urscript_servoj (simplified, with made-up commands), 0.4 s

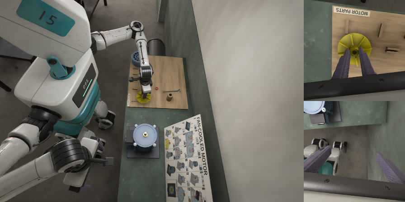R joints -3 123 36 115 -47 100 -139, 309 -315 357, 0 0 -100, 0 -100 0, 128. L joints 83 52 -93 119 81 -84 -84, 386 206 56, 0 0 -100, -47 88 0, 25. Torso joints 372. Base. Camera 475 -338 1019, -2 47 -88, 97 22 9
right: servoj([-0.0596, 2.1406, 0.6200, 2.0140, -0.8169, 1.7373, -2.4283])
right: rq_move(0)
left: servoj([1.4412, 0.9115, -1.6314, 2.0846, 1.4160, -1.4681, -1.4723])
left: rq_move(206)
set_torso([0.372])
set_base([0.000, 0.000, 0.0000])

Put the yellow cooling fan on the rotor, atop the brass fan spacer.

left: servoj([1.5677, 0.7604, -1.5603, 2.0278, 1.5676, -1.5809, -1.3901])
left: rq_move(218)
set_base([0.000, 0.000, -0.0003])
